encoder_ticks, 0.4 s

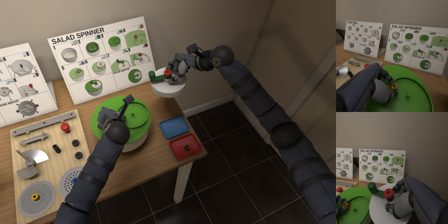R joints 79 20 -43 57 -119 67 -136, 764 -106 247, 7 60 -80, 99 -11 0, 16, tips 15 26 124, 15 69 126, 6 45 62, -10 43 56, -22 42 51. L joints 74 27 -68 80 35 -66 103, 744 107 144, 38 -48 -79, -79 -61 -1, 3, tips 16 -33 124, 16 -59 125, 7 -45 63, -11 -42 56, -22 -42 51. Torso joints 609. Base. Camera 226 172 856, 52 -27 -81, -42 -91 3
2943,2270,1553,2698,693,2815,498,16,15,26,124,15,69,126,6,45,62,-10,43,56,-22,42,51,2891,2360,1273,2956,2446,1294,3219,3,16,-33,124,16,-59,125,7,-45,63,-11,-42,56,-22,-42,51,609,0,0,2048

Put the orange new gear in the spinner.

2944,2270,1554,2699,693,2816,498,2,19,62,109,21,32,110,6,45,63,-11,43,55,-22,42,51,2889,2359,1272,2954,2444,1297,3220,9,16,-30,124,16,-63,125,7,-45,63,-11,-43,56,-22,-41,51,609,0,0,2048
